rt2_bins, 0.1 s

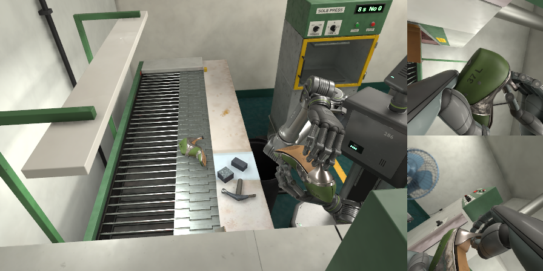R 664 60 517, 61 28 -74, 36 74 57, 1, tips 17 54 144, 27 83 151, 4 64 150, -14 62 143, -33 67 130. L 652 -2 451, -9 -71 70, -99 16 4, 90, tips 18 -2 148, 25 -110 150, 5 -110 149, -15 -110 145, -33 -112 128. Camera 1209 329 1061, -41 -65 -64, -83 56 -4

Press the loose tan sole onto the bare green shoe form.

0 128 126 132 128 128 128 255 128 128 128 128 127 128 129 128 127 128 128 128 128 128 128 128 131 125 128 128 128 54 128 128 128 128 128 128 128 128 128 128 128 128 128 128 128
